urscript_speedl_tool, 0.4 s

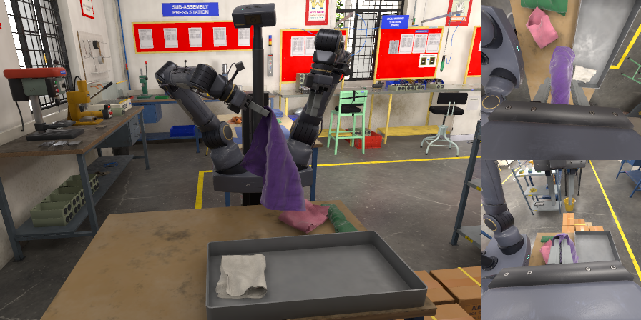R 74 175 1011, 84 51 17, 19 0 -98, 2. L 233 180 1032, -19 98 -2, 9 0 -100, 40. Base. Camera 665, -1 32 95, 100 3 0

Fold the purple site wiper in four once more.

speedl(in_tool([0.002, -0.014, -0.029, -0.05, -0.53, 0.05]), a=5) # right
rq_move(255) # right
speedl(in_tool([0.080, 0.002, -0.002, 0.01, -0.59, 0.00]), a=5) # left
rq_move(163) # left
set_base([0.000, 0.000, 0.000])
